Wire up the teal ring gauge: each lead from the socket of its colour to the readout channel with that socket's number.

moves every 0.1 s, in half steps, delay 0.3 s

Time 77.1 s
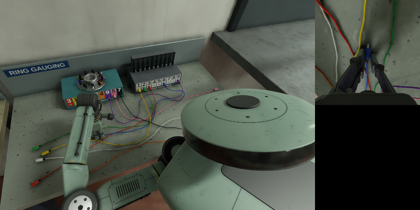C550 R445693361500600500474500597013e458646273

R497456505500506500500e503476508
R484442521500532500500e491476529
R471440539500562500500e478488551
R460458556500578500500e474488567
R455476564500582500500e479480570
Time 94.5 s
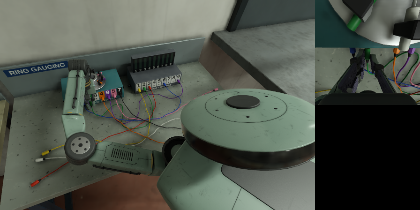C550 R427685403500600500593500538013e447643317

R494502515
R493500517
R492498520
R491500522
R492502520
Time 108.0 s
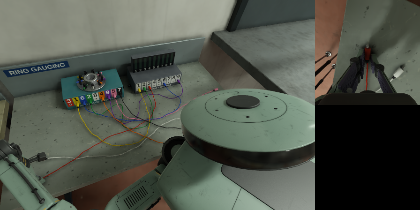C550 R394694306500600500434500575013e470642258

R500478500
R501456507500502500500
R504440531500520500500e492470523
R509438561500540500500e484470535
R512456585500556500500e477482540
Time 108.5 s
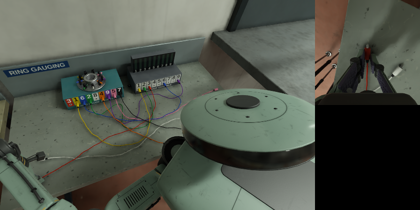C550 R394689306500600500434500575013e470641259

R515480596500566500500e469498542
R515494600500572500500e467502546
R515498600500572500500
R518496604500572500500
R517496601500570500500
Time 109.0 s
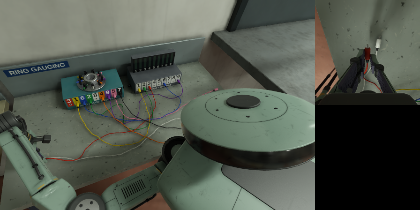C550 R397679328500600500480500598013e463637269

R515496600501570498500e469502563
R515498600501572498500
R515498600502572501500
R516496603502572501500
R513498600502570501500e478504577
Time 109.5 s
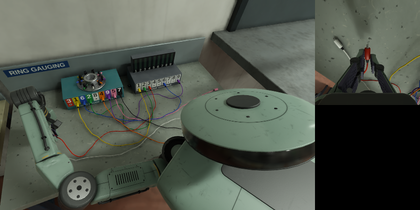C550 R401678355501600499546500589013e454638286

R513502600500568500500e482502581
R508512601500556500500e484508586
R501526598502538501500e488514584
R495532570502518501500
R492530541502506501500
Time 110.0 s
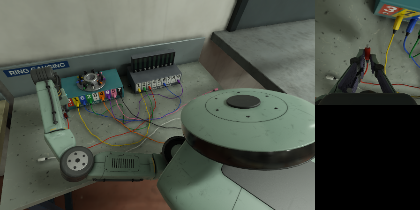C550 R405679383501600499589500545013e448641308

R493518517
hold
hold
hold
R498500499
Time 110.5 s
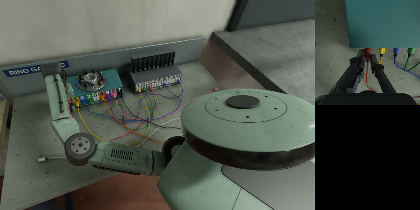C550 R403685393500600500593500538013e447644317

hold
R498500504497500501500
R496498507
R496498512
R494500515
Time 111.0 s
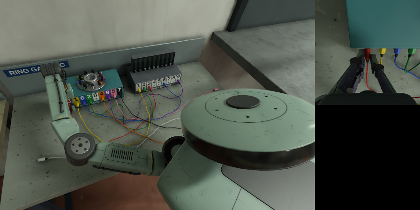C550 R403685394500600500593500538013e447644317

R493500517
R492500520
R491500522
R491500518
R496500507
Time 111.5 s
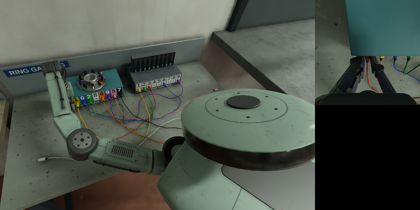C550 R402685397501600498593500538013e447644323

R500500496
R501500494
hold
hold
R500500500500500500500
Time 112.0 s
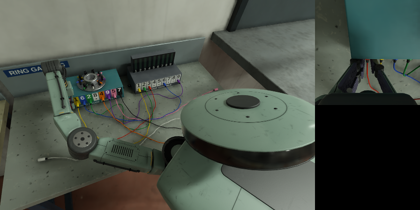C550 R402685397500600499593500538013e447644322

hold
hold
hold
R501500498500500500510
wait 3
R500498500
